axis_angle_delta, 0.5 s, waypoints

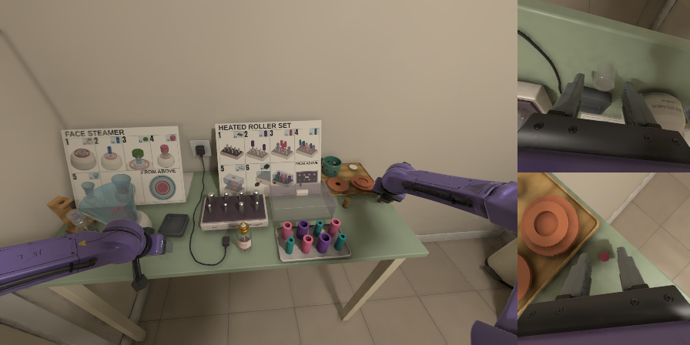R 575 -603 37, 37 -38 -85, -71 -71 0, 40. L 514 218 43, 44 -3 -90, 8 100 0, 56. Base. Camera 134 -17 616, 75 -15 -64, -20 -98 0

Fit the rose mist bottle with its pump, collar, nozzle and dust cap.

right position: 0.8 -0.8 -1.7; rotation: 0.04 -1.00 0.09 0.2
left position: 0.8 -0.1 -1.6; rotation: -0.62 -0.77 -0.16 0.2
base: 0.0 0.0 0.0
